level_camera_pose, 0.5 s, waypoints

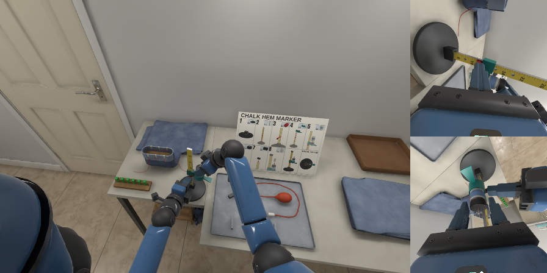R -17 678 462, -47 84 27, -53 -3 -85, 46. L -73 742 447, 30 36 89, 14 -93 33, 0. Base. Camera 1671, 0 72 69, 100 0 0
R496669366453584527447497415046 L482686362530536589514407533000 B500500500

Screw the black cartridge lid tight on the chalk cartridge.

R496669367447584486528501404046 L482685362531534589513406532000
